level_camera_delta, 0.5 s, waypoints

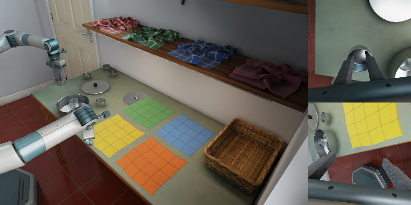R -292 699 737, -23 79 56, 27 61 -75, 128. L -633 754 1290, 1 100 0, 92 0 -40, 32. Base. Camera 1647, 2 58 81, 100 -4 0

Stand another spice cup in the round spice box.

R500500500 L531501419500507500508
